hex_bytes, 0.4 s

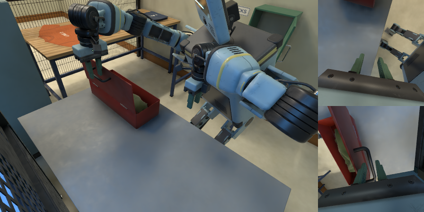R -226 379 611, 1 100 0, -68 0 -73, 26. L 170 449 547, 1 100 0, 69 -1 72, 40. Base. Camera 610, 4 66 75, 100 -7 0

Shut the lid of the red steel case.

7FB8028B7800800800C3A800800800800800800A2B800800800
